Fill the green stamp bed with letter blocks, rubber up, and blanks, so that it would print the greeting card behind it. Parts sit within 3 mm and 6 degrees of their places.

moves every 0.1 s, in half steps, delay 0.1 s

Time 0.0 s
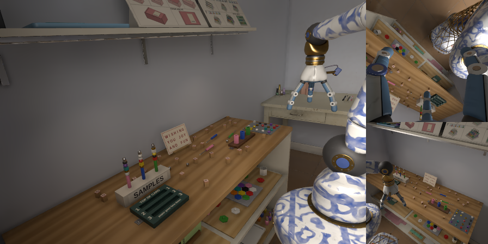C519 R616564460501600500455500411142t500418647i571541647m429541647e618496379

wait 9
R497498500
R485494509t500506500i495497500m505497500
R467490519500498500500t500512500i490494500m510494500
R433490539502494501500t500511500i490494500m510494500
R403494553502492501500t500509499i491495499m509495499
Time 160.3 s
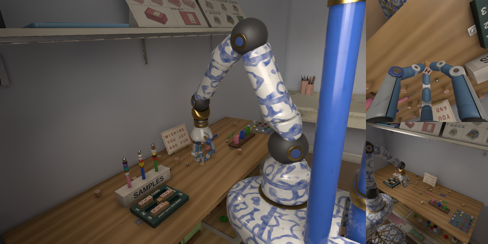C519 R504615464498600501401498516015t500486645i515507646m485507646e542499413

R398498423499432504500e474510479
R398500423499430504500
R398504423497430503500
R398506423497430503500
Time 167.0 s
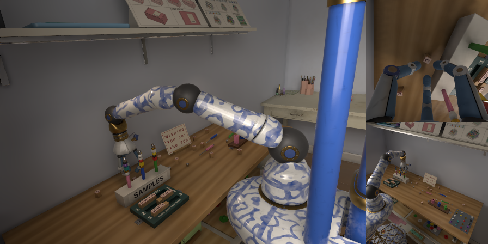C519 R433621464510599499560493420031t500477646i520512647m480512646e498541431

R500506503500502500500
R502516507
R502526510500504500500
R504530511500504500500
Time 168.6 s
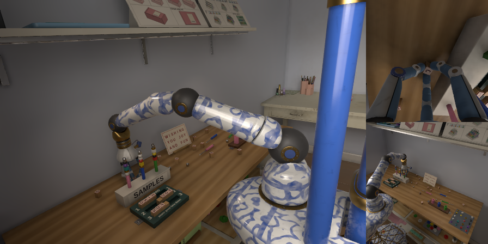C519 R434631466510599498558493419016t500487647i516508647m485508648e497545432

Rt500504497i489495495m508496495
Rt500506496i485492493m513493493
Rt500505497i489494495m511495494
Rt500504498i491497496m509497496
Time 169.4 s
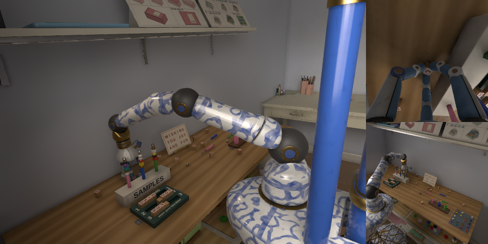C519 R434630466510599498558493419014t500488645i514507647m484507646e497544432

R510468516497502500500
R518462535
R534470566496500502500
R545488588496500505500
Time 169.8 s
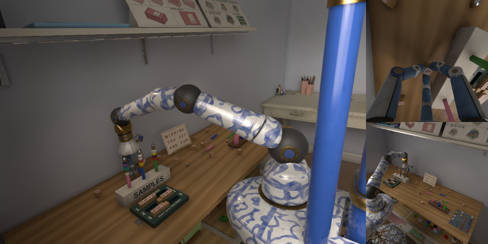C519 R438624473510599497557492418014t500488645i514507647m484507646e500541436

R541508579
R529524554497500500500
R513528526
R505520509
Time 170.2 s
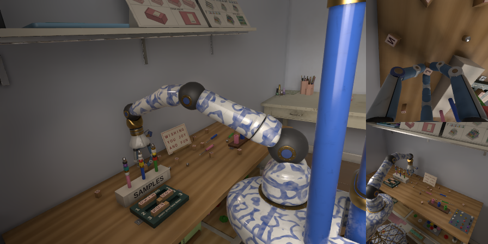C519 R444627486508599494557490419014t500488645i514507647m484507646e503543444

R502510501502500501500
hold
hold
hold
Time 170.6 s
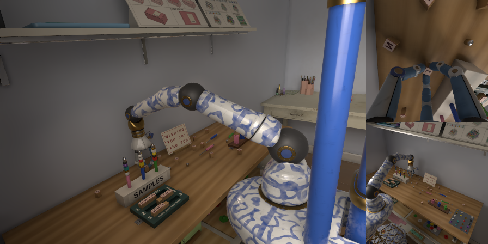C519 R444629486508600495557491419014t500488645i514507647m484507646e503543444

hold
R498500499
R498504499
R498508499501500498500t500503499m510498496
R500510500
R500508500501500498500
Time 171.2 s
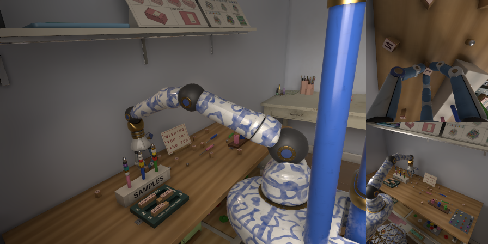C519 R444630486509600495557491418014t500487646i514507647m485507646e502544443

R500506500
R500504500
hold
hold
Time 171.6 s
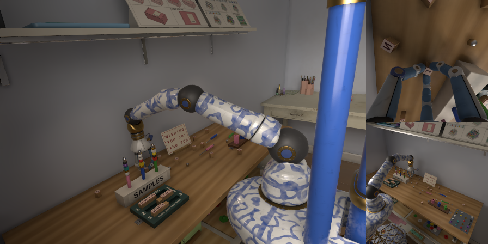C519 R444631486509600496557491418014t500488646i514507647m485508646e502544443

Ri492498497m508498497
Rt500501499i497499499m503499499
Rt500499500i501500500m499500500
Rt500498500i501501500m499501500
Rt500498500i502501500m499501500
Rt500497500i502502500m498502500
Rt500493501i505503500m495503500
R500500500t500492501i504504500m495504500
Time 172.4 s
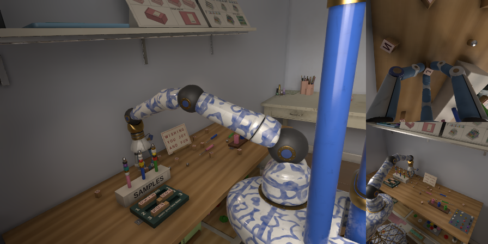C519 R444631486509599496557491418022t500483646i517509647m481509647e502544443

Rm498502500
hold
R500498500
R500492500t500499500
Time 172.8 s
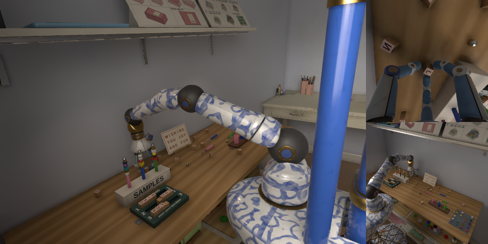C519 R444631486509599496557491418031t500477647i520512647m479511647e502544443

R500482500500502500500
R500472500500512500500
R500466500500528500500
R500472500500556503500e503482487
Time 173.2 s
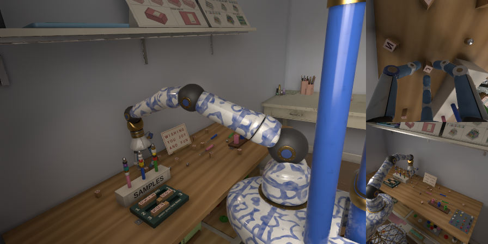C519 R444627486509600495552491415031t500476647i520512647m479511647e503542443

R502482501502578504500
R503488500505590504500
R503490500505594504500
R501490498506594502500
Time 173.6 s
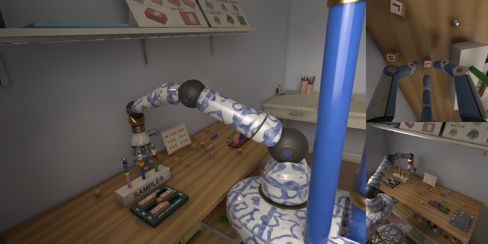C519 R444624486503600494499494400031t500476647i520512647m479511647e504538439

R501488498504594501500
R501490498506594499500
R503492497506588499500e493494471
R503494497503566500500e492498475
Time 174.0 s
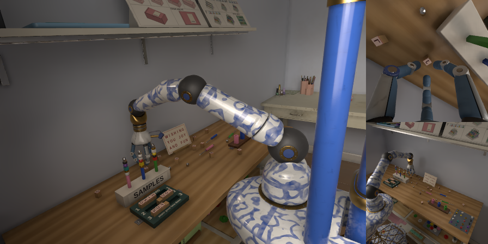C519 R444621485500600498437498423031t500476647i520512647m479511647e503535434

R501496498501544498500
R502500501501522498500
hold
hold
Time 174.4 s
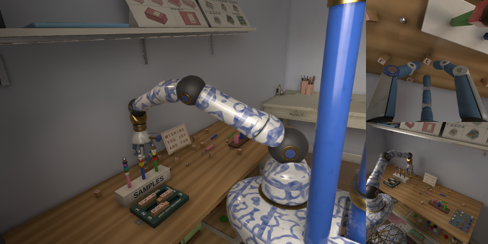C519 R444621485500600500418500443031t500476647i520512647m479511647e502535432

hold
hold
R501506498
R503514500
R504524501500498500500
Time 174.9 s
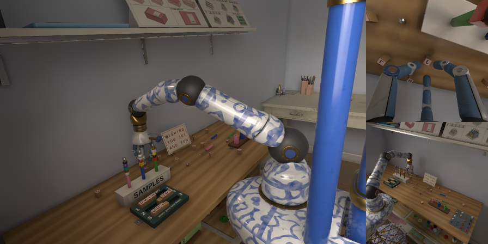C519 R445622485500600500418500443031t500476647i520512647m479511647e502535432

R504530501
R504530501
R502526501
R500520500
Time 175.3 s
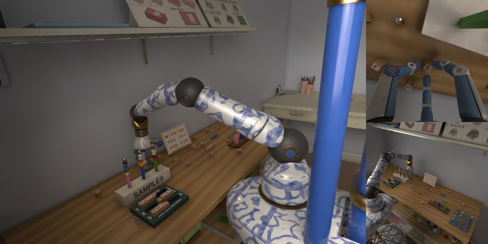C519 R445628485500600500419500442031t500476647i520512647m479511647e501537433

R500514500
hold
hold
R500500500t500503500i497498500m503499500
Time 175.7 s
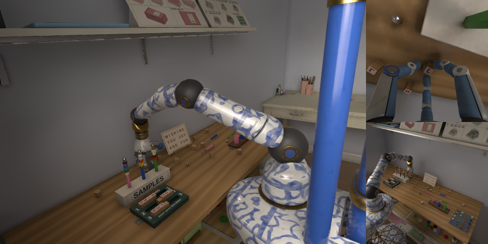C519 R445630485500600500419500442031t500476647i520512647m479511647e501538433

Rt500509500i492495500m507496500
Rt500512500i489494500m511494500
Rt500503499i496498498m504498499
Rt500503497i493496495m507497496
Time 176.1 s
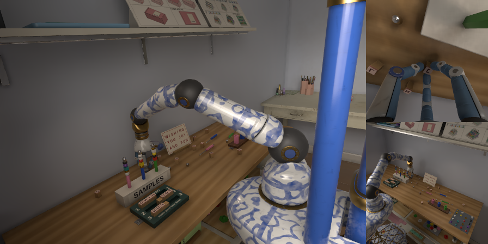C519 R445630485500600500419500442016t500486647i515508648m484508648e501538433

Rt500505496i489495493m511495493
Ri489495494
hold
Rt500504498i489496495
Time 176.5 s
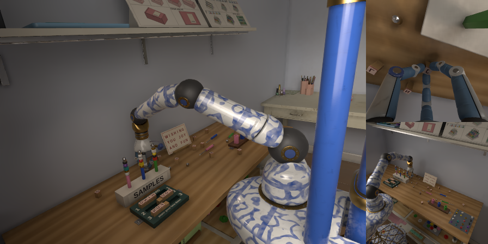C519 R445631485500600500419500442014t500487645i514506646m485507646e501538433

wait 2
R501490498
R501478498
R501452498
R501426496
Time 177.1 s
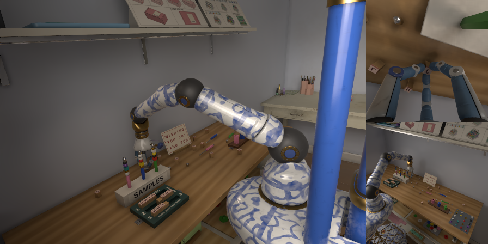C519 R446627485500600500419500442014t500487644i514506646m485507646e502536432

R503398487
R506382477
R509376463500502500500e529448467
R513382452500510500500e531448458
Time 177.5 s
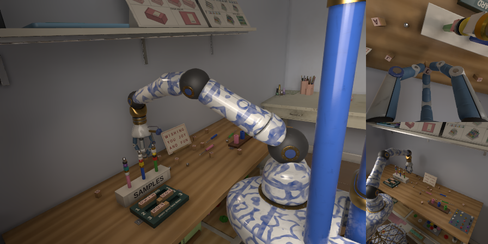C519 R446606482499600500418500442014t500487644i514506646m485507646e508525428

R517394434498534499500e536448449
R520410424498560499500e538450443
R522430418497580500500e539454436
R523448414497592500500i489497495m511497495
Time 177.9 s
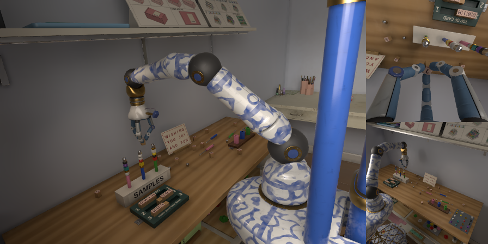C519 R450585468499600501405499469014t500487644i514506646m485507646e516515416

R524466409497598500500
R526482408500600500500
R524502406500600500500
R524520406498600499500e534484435
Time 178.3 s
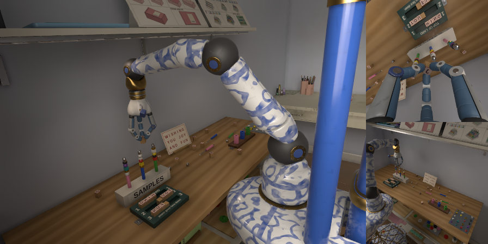C519 R454579449498600502407497537014t500487644i514506646m485507646e525507402

R523538414498600499500e525494438
R521550419500600500500t500503499e518500440
R518564430501600498500
R515574440501600498500
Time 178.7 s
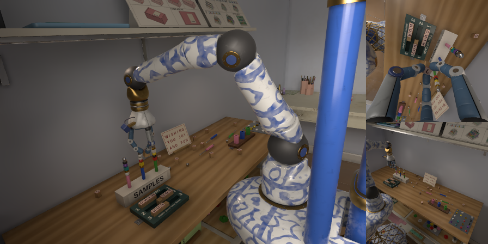C519 R459587431499600503455497589015t500486645i514506646m485507646e529507390

R510584452500598497500m511498495
R509590463500598500500e468540444
R507594475500598500500e461550446
R504592483501594498500i488497495
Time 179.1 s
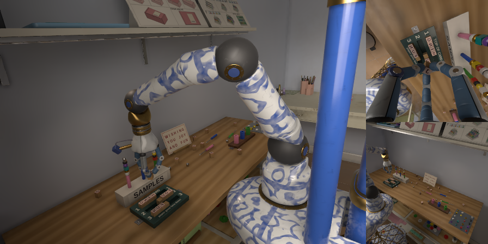C519 R461606422503600503524496597015t500487645i514506646m485507646e523515378

R502582491501574498500
R501570496500550500500
R501548498499524502500
R500526500
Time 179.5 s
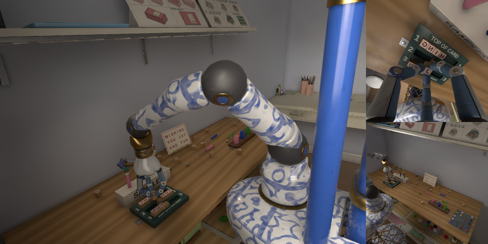C519 R462622420505600502566495575015t500487645i514507646m485507646e516523374

R500510500500500500500
hold
hold
hold
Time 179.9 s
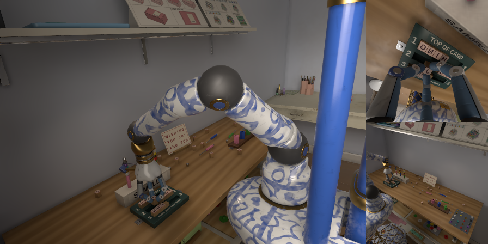C519 R462624420505600502566495575015t500487645i514507646m485507646e516524373

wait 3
R502500501
R502502501500502500500
R502504504500504500500
R503506505500504500500
R503508505500504500500
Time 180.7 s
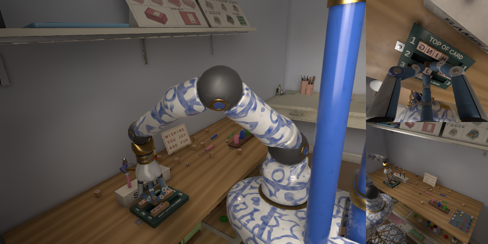C519 R462625421505600502568495573015t500487645i514507646m485507646e515524374

R502508504
R500508503
R500510500
R500508500i487498494
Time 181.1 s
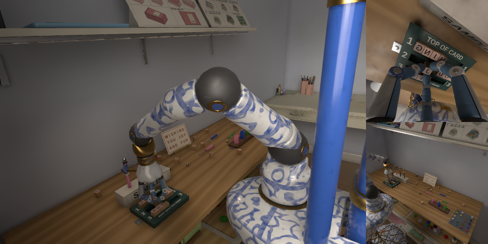C519 R462627421505600502569495572015t500487645i514507646m485507646e514525374

R502506501
R502504501
Ri488497494
hold
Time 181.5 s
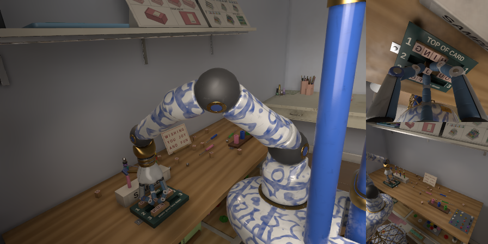C519 R462628421505600502569495573015t500487645i514507646m485507646e514525374

hold
Rt500502499i494498498m506499498
Rt500501500i500500501m501500500
Rt500499500i501501500m499500500
Rt500498500m499501500
Rt500497500i501501499m498501500
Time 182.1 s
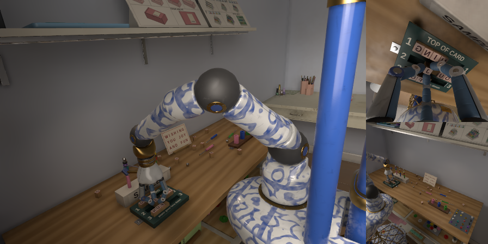C519 R462628421505600502569495573017t500486645i516507646m484508646e514525374

Rt500497500i502502500m497502500
Rt500496500i504503500m496503500
Rm496503500
Ri504502500m495502500
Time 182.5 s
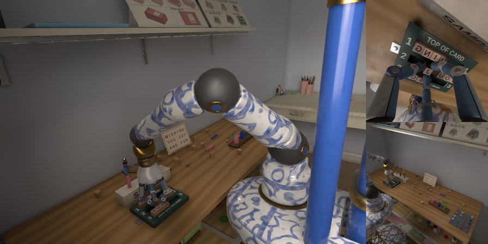C519 R462628421505600502569495573022t500482645i517509645m483510645e514525374

Ri504502500m495502500
R500498500i504502501
R500490500m496501501
R506476505500494500500m496501502
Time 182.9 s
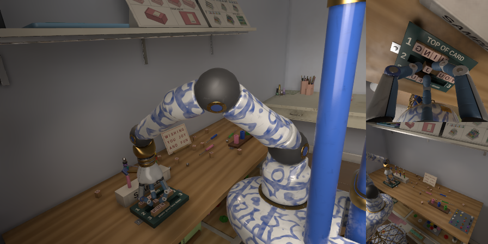C519 R462627421505600502569495573026t500481645i519510645m481511645e514525374

R514458511500482500500i503501501m498500502
R528454533500460500500t500498501i500500501m501499501e528462523
R544462561497434500500t500497501m502499500e528452545
R552476583497416500500t500497501m502500500
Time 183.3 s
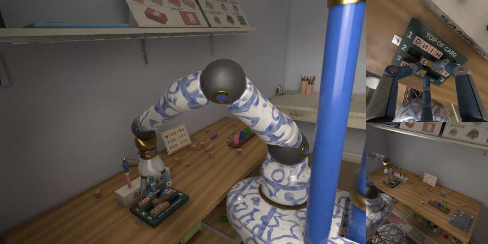C519 R466620426504600503552495585030t500480645i521511646m478511647e520517379

R553486594498408499500t500497501i499500500
R551492600498406499500
R548494603497406497500
R544496605500406497500
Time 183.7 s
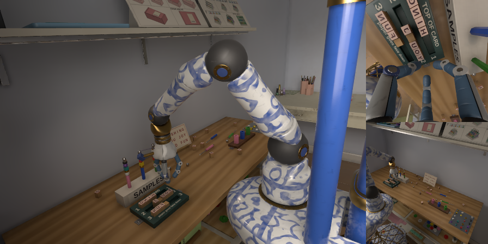C519 R477617445503600502490498599031t500477646i521511647m480511647e523509397

R541496605500406497500e502492571
R538498605500406497500
R538498605501406496500
R536498606501404496500
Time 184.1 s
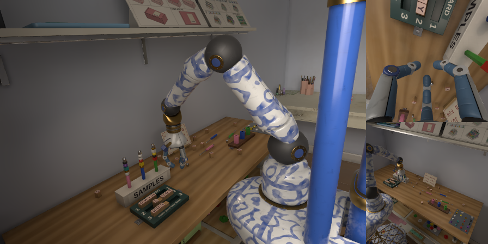C519 R486616467503600502430500571031t500477646i520511647m480511647e524508412

R536500606503404497500
R534502607503406497500
R532500608503406497500
R529500608503406497500e505518571
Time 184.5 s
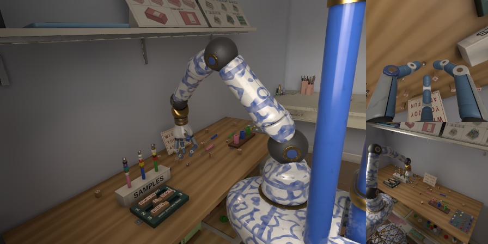C519 R494616489503600505401502511031t500477646i520511647m480511647e526510428

R529502608504406498500e508522570
R527504607504406498500
R525504610504406498500
R520508609506406499500
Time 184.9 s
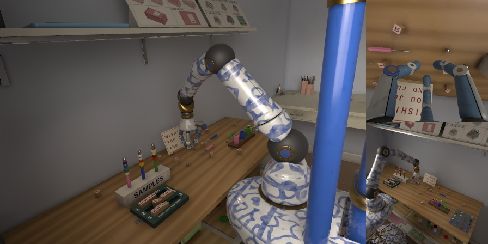C519 R499617512501600507416504446031t500477646i520511647m480511647e528515444

R514514607506408499500
R509518587506422499500
R504518559504444501500
R499512530503468503500
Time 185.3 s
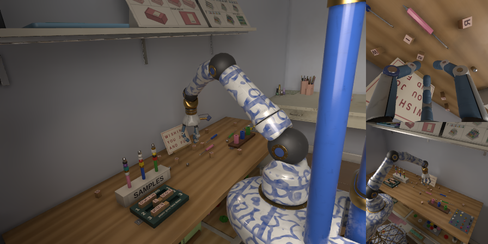C519 R502620532497600508461506408031t500477646i520511647m480511647e532523459

hold
hold
R498500499
hold
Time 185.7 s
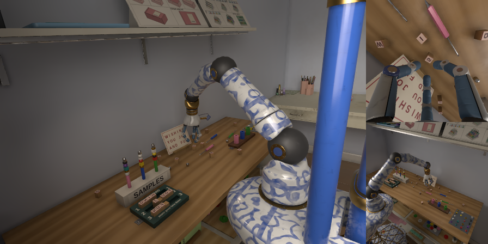C519 R502621534495599509469507405031t500477646i520511647m480511647e533524460

hold
R503506500
R506514502501500498500
R510524503501502498500
R512530502501504498500
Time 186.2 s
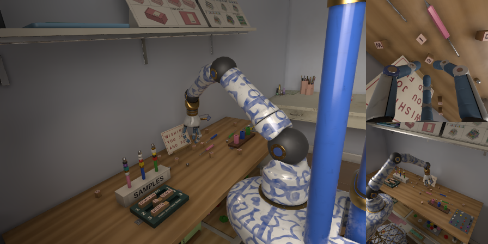C519 R503623535495599509469507405031t500477646i520511647m480511647e533525461

R507530501
R503526503
R500520503
R500514500
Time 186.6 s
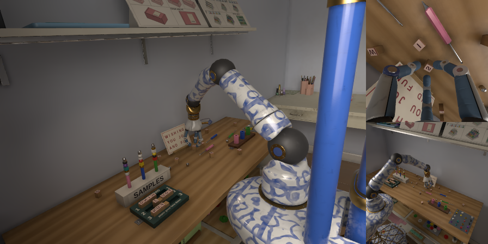C519 R504629535496599510468508406031t500477646i520511647m480511647e532527463

R498508499
R500502500
hold
Rt500502500i497499500m502499500
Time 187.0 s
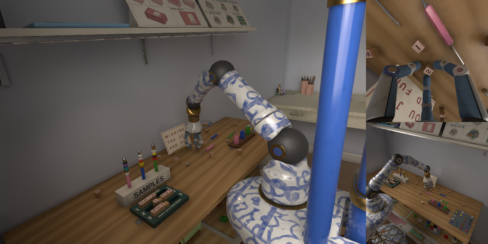C519 R504631535496599510468508406031t500477646i520511647m480511647e532528463

Rt500508500i492496500m507496500
Rt500512500i489494500m510494500
Rt500502500i497498499m503499499
Rt500502498i494497496m506497496
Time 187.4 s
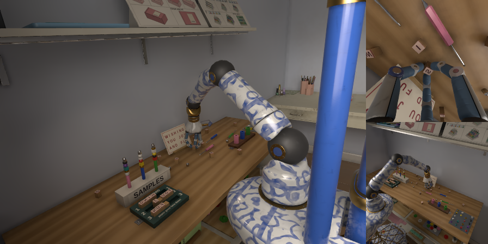C519 R504631535496599510468508406017t500486647i515508648m484508648e532528463

Rt500503497i490496494m510496494
Rt500506496i490495494m511495494
Rt500504498
hold
